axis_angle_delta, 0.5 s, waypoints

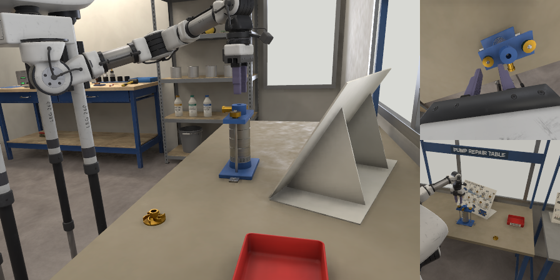R 732 286 225, 0 0 -100, 20 -98 0, 36. Base. Camera 1200 -474 322, -59 76 -26, 80 60 -5

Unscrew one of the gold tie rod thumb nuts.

position: 0.5 0.5 -4.7; rotation: 0.00 -0.01 -1.00 8.5
base: 0.0 0.0 0.0
